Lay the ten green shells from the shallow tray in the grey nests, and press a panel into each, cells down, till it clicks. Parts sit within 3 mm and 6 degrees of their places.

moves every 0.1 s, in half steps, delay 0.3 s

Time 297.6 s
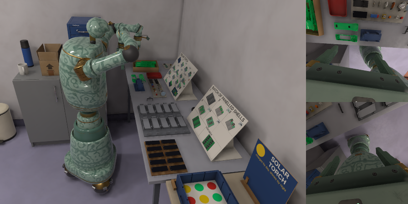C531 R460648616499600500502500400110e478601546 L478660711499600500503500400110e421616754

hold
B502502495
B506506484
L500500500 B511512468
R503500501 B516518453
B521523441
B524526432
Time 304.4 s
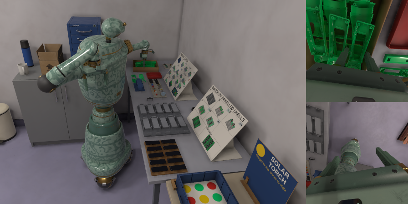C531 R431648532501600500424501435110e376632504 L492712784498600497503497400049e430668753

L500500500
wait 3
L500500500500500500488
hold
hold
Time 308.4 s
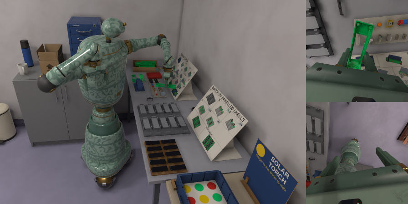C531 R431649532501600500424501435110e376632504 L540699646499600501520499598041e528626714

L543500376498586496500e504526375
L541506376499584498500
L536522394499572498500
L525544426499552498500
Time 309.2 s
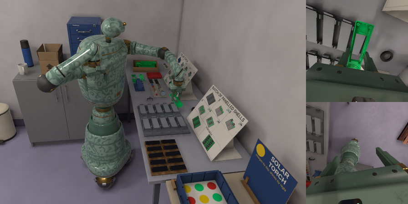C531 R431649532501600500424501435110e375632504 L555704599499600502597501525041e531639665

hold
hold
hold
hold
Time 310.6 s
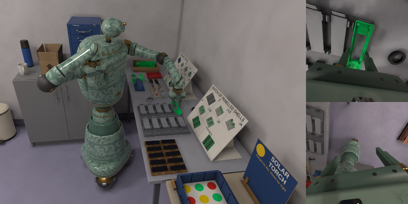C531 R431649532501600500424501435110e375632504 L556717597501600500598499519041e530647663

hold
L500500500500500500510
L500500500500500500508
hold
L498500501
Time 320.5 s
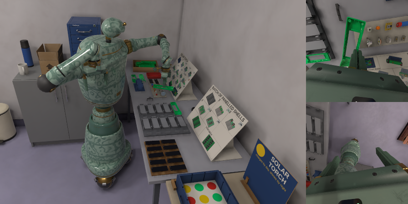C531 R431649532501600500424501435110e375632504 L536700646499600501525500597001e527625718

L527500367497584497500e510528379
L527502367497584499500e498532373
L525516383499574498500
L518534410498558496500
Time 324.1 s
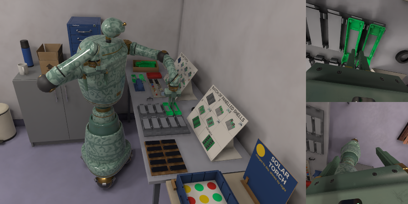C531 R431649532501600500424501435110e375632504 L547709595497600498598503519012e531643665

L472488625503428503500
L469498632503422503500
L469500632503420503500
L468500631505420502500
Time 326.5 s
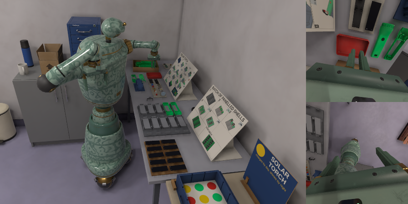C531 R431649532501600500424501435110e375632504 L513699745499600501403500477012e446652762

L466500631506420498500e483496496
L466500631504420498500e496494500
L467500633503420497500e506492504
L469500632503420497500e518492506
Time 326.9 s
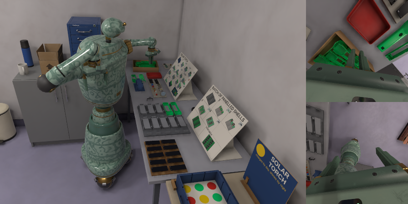C531 R431649532501600500424501435110e375632504 L507699772500600503430502428012e437651761

L471504621505426496500e523494508
L475510600504438498500e529498507
L481516573504454498500e526502504
L489520546504472498500e518508501
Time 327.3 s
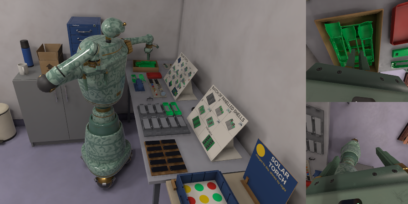C531 R431648532501600500424501435110e375632504 L501699799500600503480503402012e438650761

L495520524504486500500
L498512510
L497504503
hold
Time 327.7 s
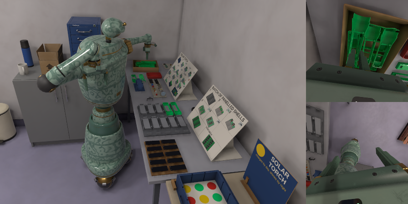C531 R431648532501600500424501435110e375632504 L498703812500600504508504400012e443650762

L500500500
hold
hold
hold
L509504501500500500539
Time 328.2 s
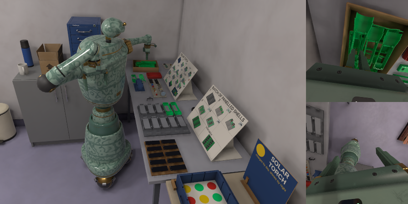C531 R431649532501600500424501435110e375632504 L498704812499600505509505401012e444651762

L519512503
L526522504502500499500
L526528504
L517530504502500499500
L507528501
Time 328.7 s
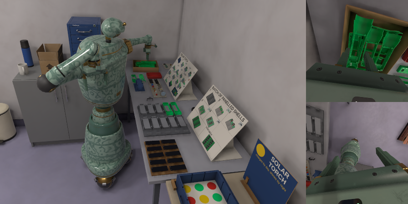C531 R431649532501600500424501435110e375632504 L500705813499600505509505401051e446651762

L500522500
L498514501
L498508501
L498506501
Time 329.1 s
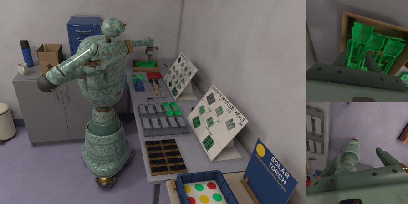C531 R431649532501600500424501435110e375632504 L504712813499600506509506401051e449653762

L500502500
hold
hold
hold
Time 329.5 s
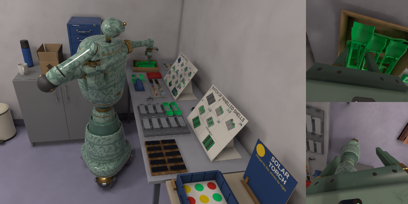C531 R431649532501600500424501435110e375632504 L504714813500600506509506401051e449654762

L500500500500500500485
hold
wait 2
L498498501
L500494500500500500493
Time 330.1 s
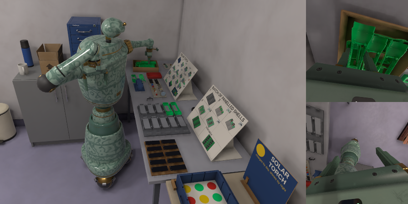C531 R431649532501600500424501435110e375632504 L504714813500600506509506401041e450654762

L500486500500500500504
L499472498e496494502
L500458494e492490501
L503444477500504500500
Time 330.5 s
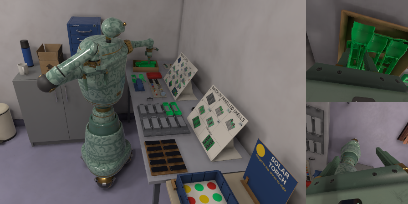C531 R431649532501600500424501435110e375632504 L504714813500600506509506401041e449654762

L509438455500508500500
L518454419499516503500
L524476386497522503500e466486497
L527492369496526502500e474496496
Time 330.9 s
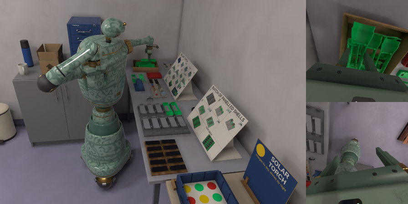C531 R431648532501600500424501435110e375632504 L504706811500600507508507401041e447652763

L528498367496526502500e481492497
L527502363496526502500e494490500
L525502364496526502500e508486503
L525500364496526502500e522486506
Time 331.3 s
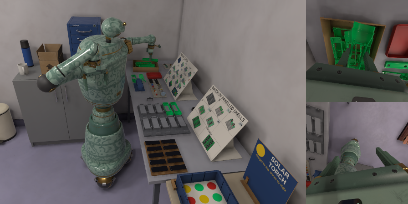C531 R431649532501600500424501435110e375632504 L508699791500600507494507400041e440648762

L524500362496526502500e532486508
L522500363496526502500e545486509
L522500363496526502500e560486509
L521502363496526502500e577488507
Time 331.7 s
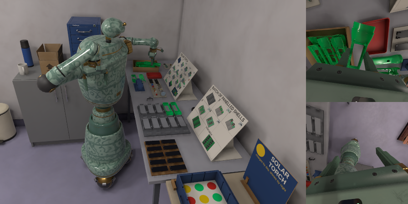C531 R431649532501600500424501435110e375632504 L513699763500600506476506403041e441646763

L520502361496526502500e590484503
L520500361496526502500e608482498
L519500360496528502500e621484488
L517500360496528500500
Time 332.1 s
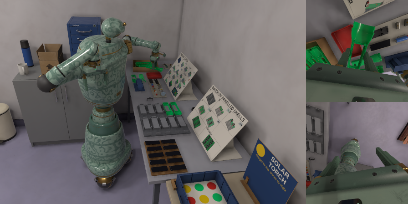C531 R431649532501600500424501435110e375632504 L517699734500600505458505409041e453643764

L515500361496526500500
L515498359496526502500
L515498359496526502500
L513500360498526501500e637478408
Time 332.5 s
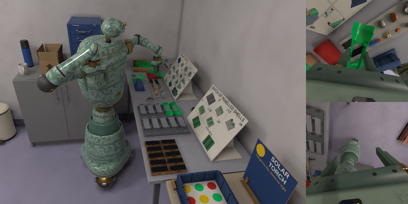C531 R431649532501600500424501435110e375632504 L521699706500600504442503419041e477639762

L510500359496526500500
L510498359497528499500
L508498360496528500500
L508498360496526500500
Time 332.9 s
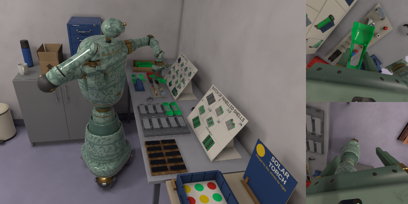C531 R431649532501600500424501435110e376632504 L523699678499600503428502431041e507635746

L506498361496526500500
L505498361497526499500
L505498361497526499500
L504500360497526499500
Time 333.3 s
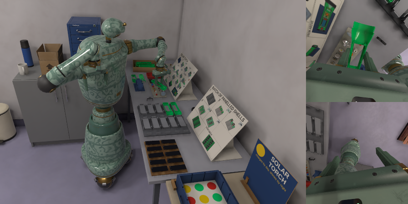C531 R431649532501600500424501435110e376632504 L525699650500600502416501446041e527632720

L504500360496526500500
L502504360496526500500
L502510367497526499500
L501530395497520499500
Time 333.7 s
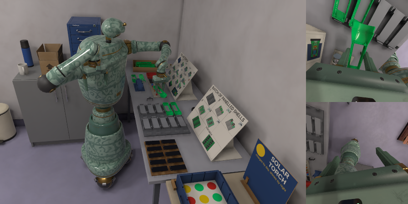C531 R431649532501600500424501435110e376632504 L526699621500600502407501462041e534632691

L502546432497512499500
L501548467497506499500
L502536488
L501522497
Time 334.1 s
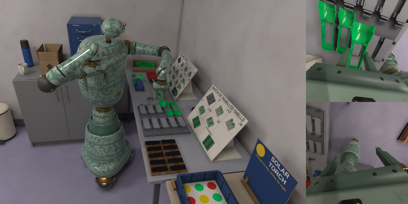C531 R431649532501600500424501435110e376632504 L526702595499600501402500478041e532637666

hold
L500502500
hold
hold
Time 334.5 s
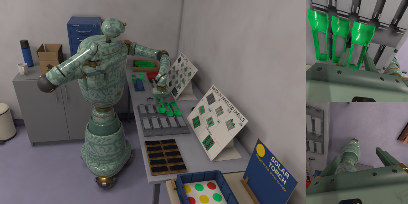C531 R431649532501600500424501435110e376632504 L526710591500600500402500481041e530642662

L498512501
L498522501499502498500
L500528500
L500526500
L500522500
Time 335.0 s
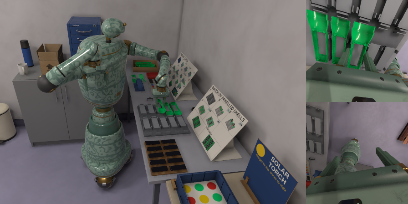C531 R431649532501600500424501435110e376632504 L526711591500600500402500481041e530643662

L501516502
L500512500
L500508500
L499508498
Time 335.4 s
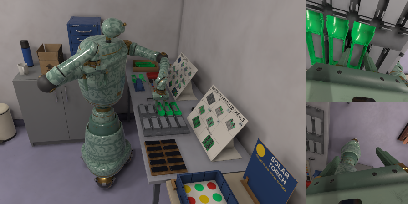C531 R431648532501600500424501435110e376632504 L526717591501600499402501482041e529647662

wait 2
L499500498
L499492498
L499484498
L500482500
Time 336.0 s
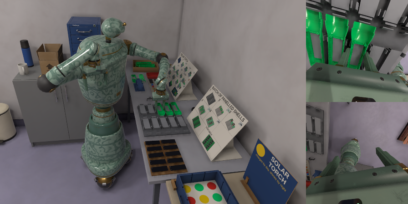C531 R431648532501600500424501435110e376632504 L526717591501600499402501482041e529647662

L501488502
L500494500
L500496500
hold
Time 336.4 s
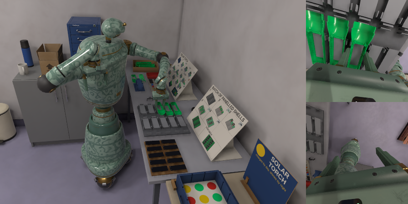C531 R431649532501600500424501435110e376632504 L526715591501600500402501482041e530646662

hold
hold
L500508500507498501500
L498514501514498503500
L498516501
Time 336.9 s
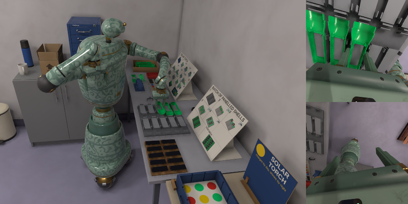C531 R431649532501600500424501435110e376632504 L526714591501600500402501482041e530645662

L498514501504500500500
L500512500
L500510500
hold
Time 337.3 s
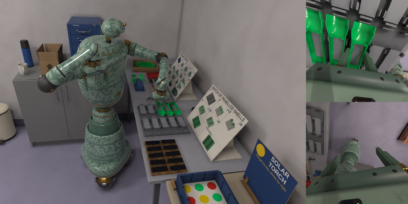C531 R431649532501600500424501435110e376632504 L526716591500600506402501481041e528646658

hold
hold
hold
L499492498
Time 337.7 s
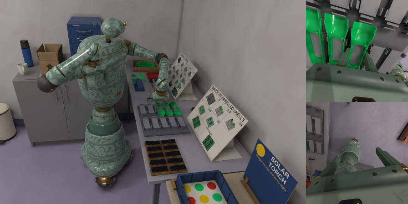C531 R431648532501600500424501435110e376632504 L526718591500600506402501481041e528646658

L499486498
L499482498
L499482498
L500486500
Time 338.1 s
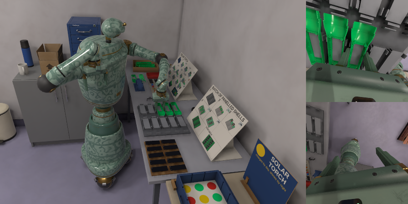C531 R431649532501600500424501435110e376632504 L526718591499600507402501481041e528646657

L501492502
hold
hold
hold
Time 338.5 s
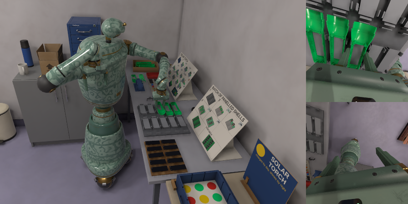C531 R431649532501600500424501435110e376632504 L526715591500600507402501481041e528644658

L498508501505500502500
L500516500510500504500
L500518500510500502500
L498514501
L498512501
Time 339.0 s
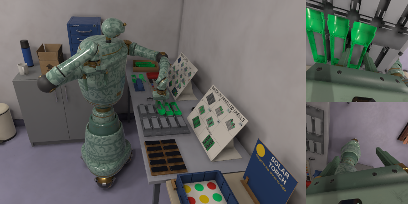C531 R431649532501600500424501435110e376632504 L526715591499600508402500481041e528644657

L500510500
hold
hold
hold
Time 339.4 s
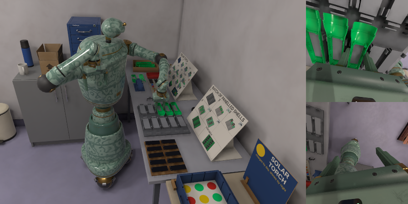C531 R431648532501600500424501435110e376632504 L526718591498599512402500481041e527646655

L500492500
L500484500
L500480500
L500484500
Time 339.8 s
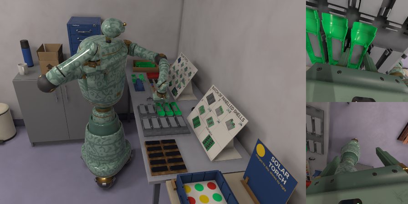C531 R431649532501600500424501435110e376632504 L526718591498599513402500481041e527646654

L498488501
hold
hold
hold
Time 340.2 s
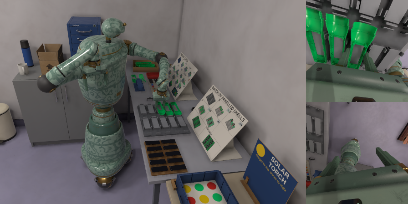C531 R431649532501600500424501435110e376632504 L527715591498599512402500481041e527644655

hold
L499508498505500502500
L499516498510500502500
L499518498509500501500
L500514500
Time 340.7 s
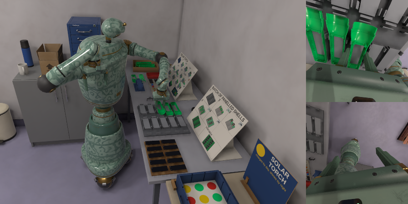C531 R431649532501600500424501435110e376632504 L526715591498599512402500481041e527644655

L500512500
hold
hold
L500498500
